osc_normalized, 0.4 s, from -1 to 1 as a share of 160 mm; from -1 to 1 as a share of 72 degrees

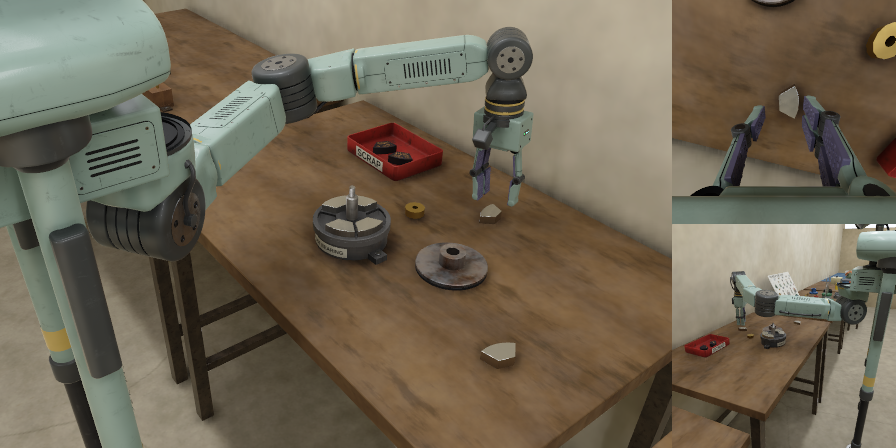R 825 -64 820, 2 -7 -100, -25 96 -7, 48. Base. Camera 6 -694 1404, 50 67 -55, 81 -59 0

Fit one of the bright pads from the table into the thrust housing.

[-0.010, 0.015, -0.047, 0.000, 0.000, 0.003, 0.19, 0.000, 0.000, 0.000]
